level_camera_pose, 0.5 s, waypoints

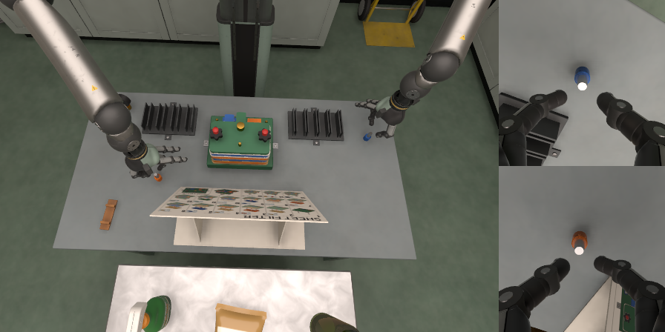R -288 826 308, 0 100 0, 85 0 53, 24, tips 0 -21 145, 23 100 132, 0 20 147, -23 102 129. L 464 826 475, -1 100 0, 34 0 -94, 30, tips 0 25 145, 23 -103 129, 0 -23 146, -23 -102 129. Base. Camera 906, 2 93 37, 100 -3 0
R428707327500600500585500553024t500500500i500500500m500500500r500500500 L616707369499600500534500406030t500500500i500500500m500500500r500500500 B500500500

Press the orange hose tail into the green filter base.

R428708327500600500585500553024t500499500i500503497r500501500 L616706368500600500534500406030m500499500
